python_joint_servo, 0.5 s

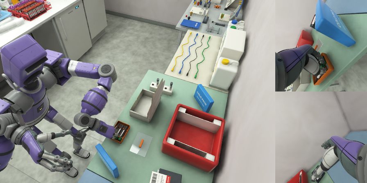R joints 112 57 -33 128 -130 93 -59, 529 -205 425, 72 58 -39, 65 -76 8, 96, tips 15 -12 123, 21 106 124, 4 106 125, -13 107 122. L joints 124 19 -104 112 50 -101 84, 501 51 43, 3 44 -90, -100 4 -1, 11, tips 16 -31 125, 24 -58 125, 6 -56 126, -10 -43 55. Torso joints 378. Base. Camera 840 -338 993, -27 59 -76, 91 42 0
right.servo_j([1.959, 0.999, -0.583, 2.236, -2.268, 1.616, -1.033])
right.gripper.move(0.096)
right.move_thumb(0.015, -0.012, 0.123)
right.move_index(0.021, 0.106, 0.124)
right.move_middle(0.004, 0.106, 0.125)
right.move_ring(-0.013, 0.107, 0.122)
left.servo_j([2.161, 0.324, -1.823, 1.961, 0.879, -1.755, 1.458])
left.gripper.move(0.011)
left.move_thumb(0.016, -0.031, 0.125)
left.move_index(0.024, -0.058, 0.125)
left.move_middle(0.006, -0.056, 0.126)
left.move_ring(-0.010, -0.043, 0.055)
torso.move(0.378)
base.move(0.000, 0.000, 0.000)

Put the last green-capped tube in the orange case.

left.gripper.move(0.020)
left.move_thumb(0.016, -0.025, 0.125)
left.move_index(0.024, -0.063, 0.126)
left.move_middle(0.006, -0.062, 0.126)
left.move_ring(-0.010, -0.043, 0.056)
